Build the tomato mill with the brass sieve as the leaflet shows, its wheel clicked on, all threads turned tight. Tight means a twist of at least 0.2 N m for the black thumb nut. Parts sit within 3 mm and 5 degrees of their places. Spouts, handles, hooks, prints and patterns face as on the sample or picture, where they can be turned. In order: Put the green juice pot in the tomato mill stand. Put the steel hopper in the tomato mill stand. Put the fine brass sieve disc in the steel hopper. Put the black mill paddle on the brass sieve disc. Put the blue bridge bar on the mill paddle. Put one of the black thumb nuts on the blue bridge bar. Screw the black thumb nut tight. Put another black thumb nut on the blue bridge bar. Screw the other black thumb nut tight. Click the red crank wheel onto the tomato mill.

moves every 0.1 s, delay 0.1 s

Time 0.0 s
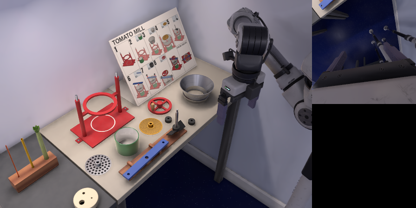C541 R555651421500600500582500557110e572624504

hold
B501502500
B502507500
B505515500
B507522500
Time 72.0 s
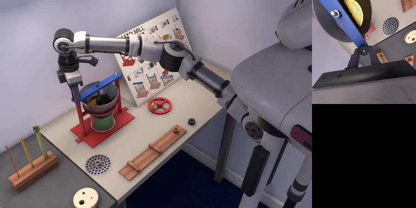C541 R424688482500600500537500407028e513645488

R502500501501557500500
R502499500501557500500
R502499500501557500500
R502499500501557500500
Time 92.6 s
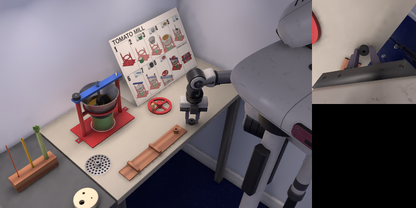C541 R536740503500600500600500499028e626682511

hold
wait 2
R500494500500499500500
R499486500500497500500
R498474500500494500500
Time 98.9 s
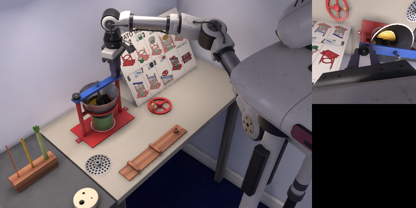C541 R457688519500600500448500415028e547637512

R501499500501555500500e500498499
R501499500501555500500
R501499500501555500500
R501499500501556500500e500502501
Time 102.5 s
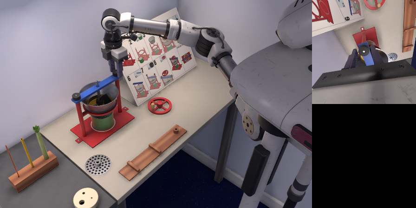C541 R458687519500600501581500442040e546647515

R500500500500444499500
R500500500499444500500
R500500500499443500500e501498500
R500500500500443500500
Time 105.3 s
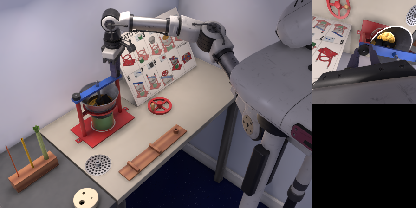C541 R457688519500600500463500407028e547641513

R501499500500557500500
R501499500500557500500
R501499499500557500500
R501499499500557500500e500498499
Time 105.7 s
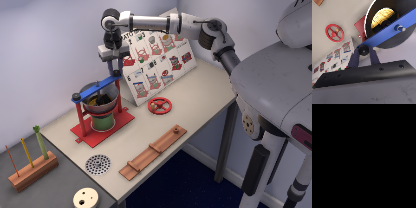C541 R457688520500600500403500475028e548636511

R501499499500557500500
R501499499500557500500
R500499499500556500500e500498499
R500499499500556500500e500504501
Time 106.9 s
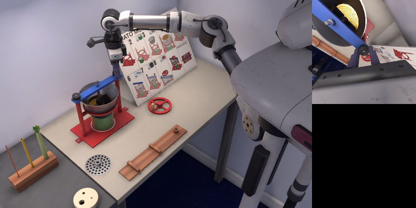C541 R458688519501600500473500596028e548634510

R499499500500479500500
R499499500500456500500
R500499500500445500500
R500500500500443500500
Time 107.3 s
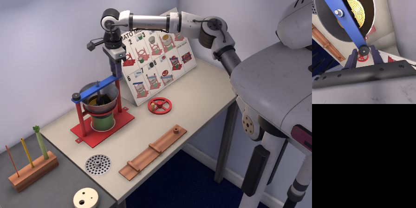C541 R457688519500600500430500571039e547636511

R501500500500443500500
R500501500500443499500
R500501500500443500500
R500500500500443500500
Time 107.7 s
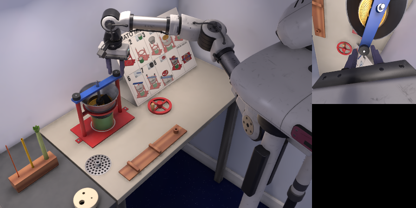C541 R457688519500600500400500496039e547640513

R501500501500443500500
R500500500500443500500
R500501500500443500500
R500500500500443500500
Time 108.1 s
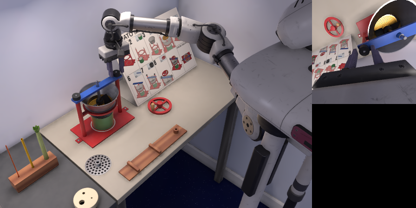C541 R458688519500600500435500424039e547643514

R500500500500444500500
R500500500500444500500
R500500500500443500500
R500500500500443500500
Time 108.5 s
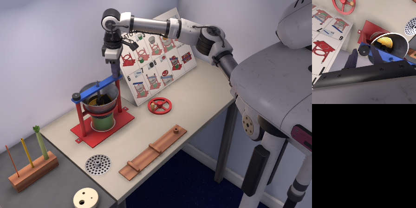C541 R458688519500600500512500401039e547645514

R500500500500443500500
R500500500500443500500
R500500500500443499500
R500500500500443499500
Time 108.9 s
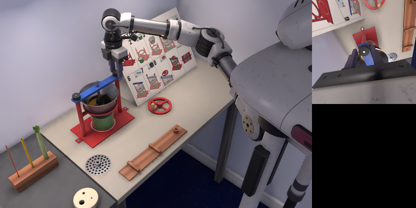C541 R458688519500600500575500434039e546647515

R500500500500443500500
R500500500500443500500
R500500500500443500500e501497500
R500500499500443500500
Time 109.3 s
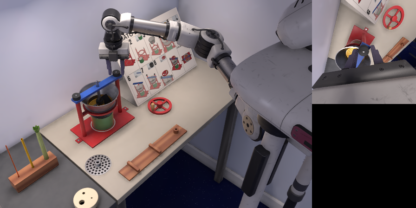C541 R458688519500600501598499521039e546648515

R500500500500444500500
R500501500500444500500
R500501500500443499500
R500500500500446499461
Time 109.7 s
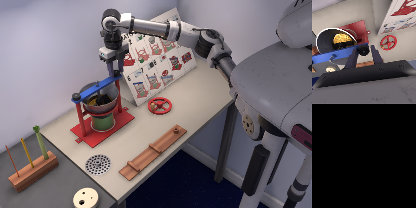C541 R458688519500600501551499586039e546649515

R500499500500464500500
R500500500500488500500
R500500500500519500500
R500500500500543500500
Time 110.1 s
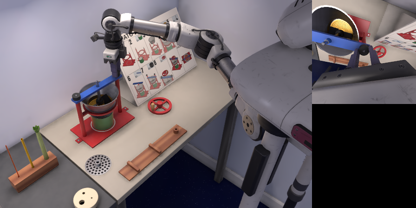C541 R458688519500600501533499595028e546649515

R500500500500555500500
R500500501500557500500
R500500501500557500500
R500500501500557500500
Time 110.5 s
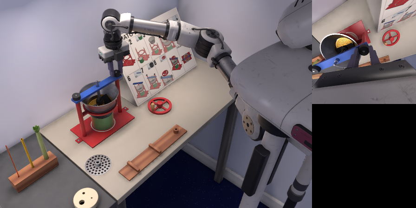C541 R458688519501600500586499551028e546648515

R500500501500557500500
R500500501501557500500
R501500501501557500500
R501500501501557500500
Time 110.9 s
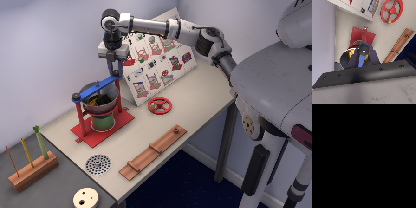C541 R457688519501600500592499461028e546645514

R501500501501557500500
R501500501501557500500
R501500501501557500500
R501500501501557500500
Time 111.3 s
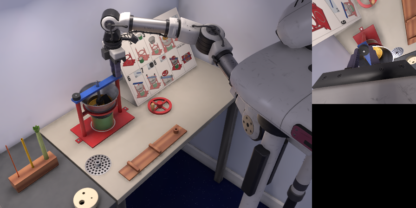C541 R457688519501600500543500410028e546643514

R501500501501557500500
R501500500501557500500
R502500500501557500500
R501500500501557500500
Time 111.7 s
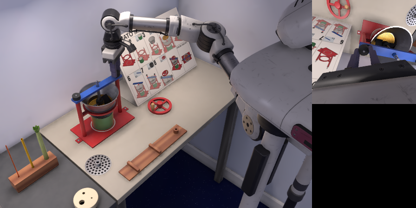C541 R457688519500600500453500411028e547640513

R501500500501557500500
R501500500501557500500
R501499499500557500500
R501500499500557500500e500497499
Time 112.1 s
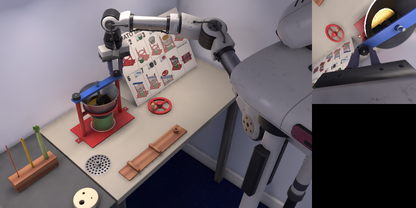C541 R457688519500600500406500465028e548637512

R501500499500557500500
R500500499500557500500
R500500500500558500500e499503501
R501500501500559500500
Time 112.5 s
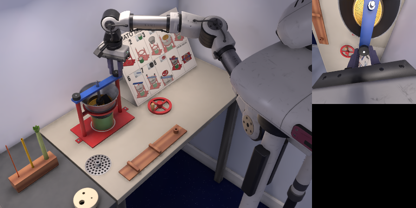C541 R457688519500600501410500543028e548635511

R501500501500560500500
R501499500500556500500
R499499499500535501500
R500499500500516501500
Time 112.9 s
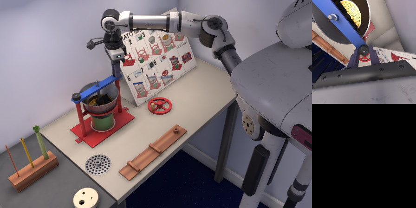C541 R458688519501600501466500594029e548634510

R500499500
R500499500500502500500
hold
R500499500500502500511
R500499500500503500500
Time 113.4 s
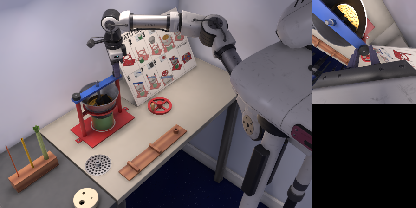C541 R458688519500600501471500596028e548633510

R500500500500500500500
R500500500500482500500
R500500500500460499500
R500500500500449499500
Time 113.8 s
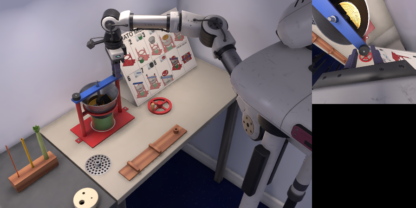C541 R458688519500600501447500585039e548635511

R500501499500447500500
R500500500500446500500
R501500500500446500500
R500500500500446500500
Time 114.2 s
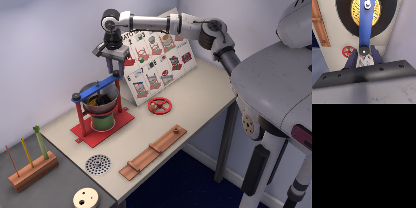C541 R458688519500600501405500532039e548637512

R500501500500446500500
R500500500500446499500
R500500500500446499500
R500500500500446500500
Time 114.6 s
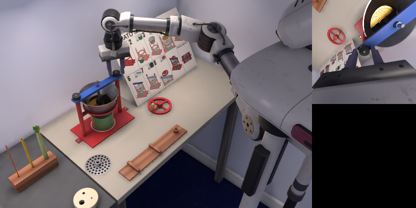C541 R458688519501600500415501447039e547641513

R500501500500447500500
R500500500500447500500
R500500500500446500500
R500500500500446500500
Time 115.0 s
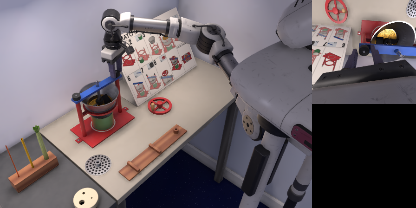C541 R458688519500600501467501405039e547643514

R500500500500446500500
R500500500500446500500
R500501500500446499500
R500500500500446499500
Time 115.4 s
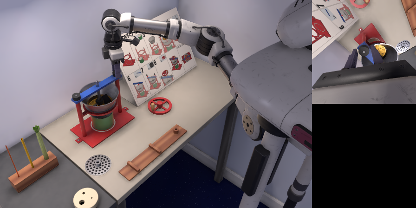C541 R458688519500600501553500415039e547646514

R500500500500449500461
R500500500500466500500
R500500500500489500500
R500500500500518500500e499502500
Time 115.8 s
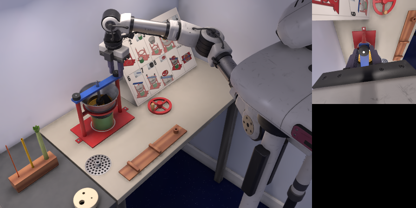C541 R458688519500600501587500450028e546647515

R500500500500540500500
R501500500500552500500
R501500500500555500500
R500500500500555500500
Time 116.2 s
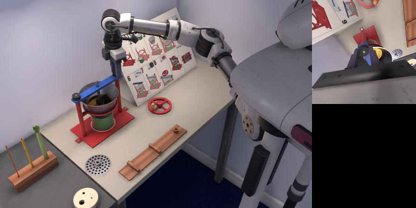C541 R458688519500600501548500412028e546647514

R500500500500556500500
R500500500500556501500
R500500500500555501500
R500500500500556500500
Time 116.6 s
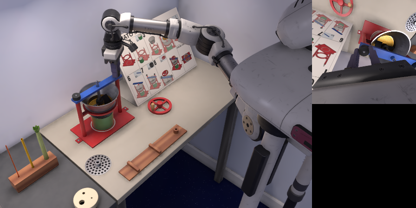C541 R458688519500600500464500407029e547644514

R500499500500555500500
R500499501500555500500
R500499501501556500500
R500499501501555500500
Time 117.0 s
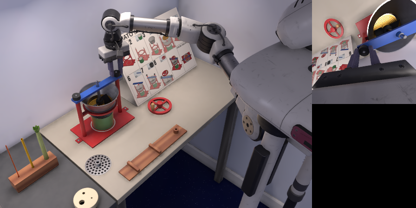C541 R457688519500600500409500458029e547641513

R500499500500556500500
R500499500500556500500
R501500500500554500500
R500500500500556500500e501494498
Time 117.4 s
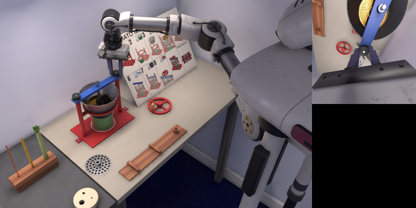C541 R458688519500600501403500524029e547639512

R500500500500552500500
R500499500500533500500
R500499500500515500500
hold
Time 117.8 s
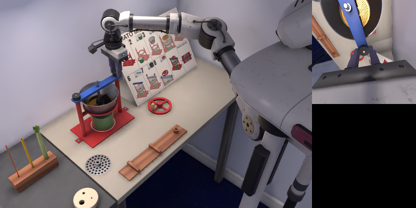C541 R458688519501600501432500573028e547636511

hold
hold
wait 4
R500498500500523501500
R500498500500542501500
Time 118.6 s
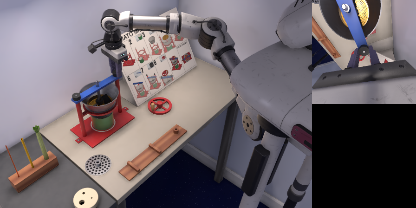C541 R458688519501600501433500574028e547636511

R500498500500534500500
R500499500500515500500
R500499500500505500500
hold
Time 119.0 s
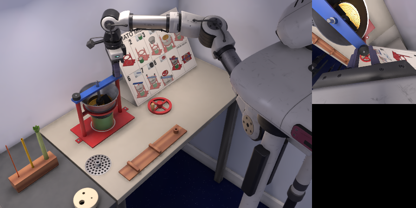C541 R457688519500600500466500594028e548634511

R500499500500502500513
hold
hold
hold
hold
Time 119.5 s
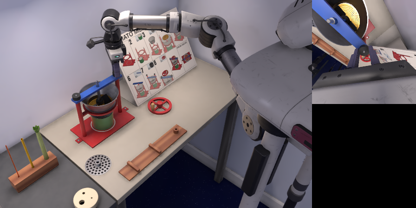C541 R457688519500600500467500594035e547634510

hold
hold
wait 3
R501501500
hold
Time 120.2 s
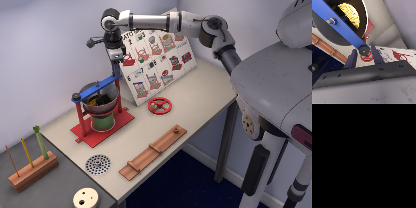C541 R458688519500600500468500595041e548634510

hold
hold
R500493500
R502487500500500500503
R513485503500497500500
